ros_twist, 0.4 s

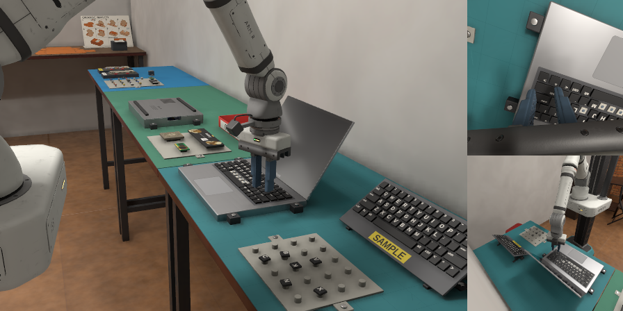R 571 256 858, 0 0 -100, -54 84 0, 26. Base. Camera 275 -680 1256, 22 92 -32, 97 -23 1

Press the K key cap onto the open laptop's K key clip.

twist: {linear: {x: -0.017, y: -0.216, z: 0.000}, angular: {x: 0.01, y: 0.02, z: 0.89}}
gripper: {position: 0.026}
cmd_vel: {linear: {x: 0.000, y: 0.000}, angular: {z: 0.000}}
